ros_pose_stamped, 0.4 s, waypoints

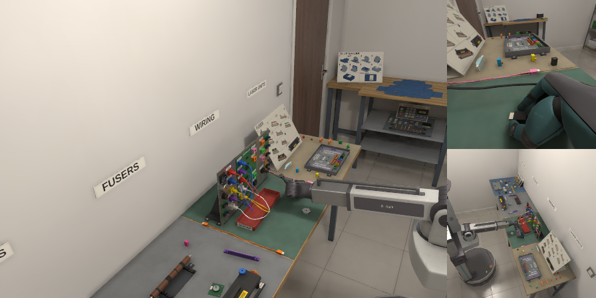R 694 -271 865, 52 -41 -75, -62 -78 0, 6, tips 17 31 121, 15 66 123, 6 36 87, -8 32 78, -19 32 71. Base. Camera 428 1258 1964, 34 -81 -47, -93 -35 -6
pose: {position: {x: 0.6941, y: -0.2706, z: 0.8649}, orientation: {x: 0.884, y: -0.306, z: 0.332, w: 0.117}}
gripper: {position: 0.0056}
thumb: {thumb_x: 0.0167, thumb_y: 0.0305, thumb_z: 0.1215}
index: {index_x: 0.0152, index_y: 0.0657, index_z: 0.1227}
middle: {middle_x: 0.0063, middle_y: 0.0364, middle_z: 0.0867}
ring: {ring_x: -0.0083, ring_y: 0.0315, ring_z: 0.0784}
little: {little_x: -0.0185, little_y: 0.0325, little_z: 0.0706}
base: {forward: 0.0000, left: 0.0000, turn_left: 0.000}

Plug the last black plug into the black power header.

pose: {position: {x: 0.6877, y: -0.2652, z: 0.8608}, orientation: {x: 0.908, y: -0.226, z: 0.341, w: 0.086}}
gripper: {position: 0.0137}
thumb: {thumb_x: 0.0122, thumb_y: 0.0223, thumb_z: 0.1235}
index: {index_x: 0.0151, index_y: 0.0655, index_z: 0.1228}
middle: {middle_x: 0.0065, middle_y: 0.0364, middle_z: 0.0863}
little: {little_x: -0.0182, little_y: 0.0326, little_z: 0.0708}
base: {forward: -0.0001, left: -0.0001, turn_left: 0.000}
